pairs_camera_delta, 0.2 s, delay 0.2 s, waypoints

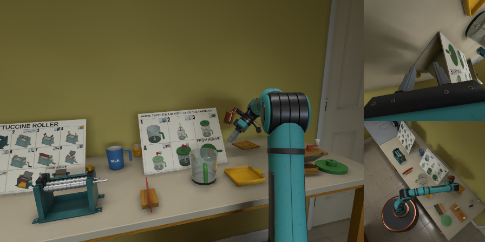R 265 103 1192, -61 78 12, -37 -15 -92, 44. Base. Camera 472, -3 -97 -23

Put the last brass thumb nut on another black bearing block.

position x=-22 y=+2 z=+48 rotation rx=+5.4 ry=-10.5 rz=+2.6 | base forward=+0 left=+0 turn_left=+0.0
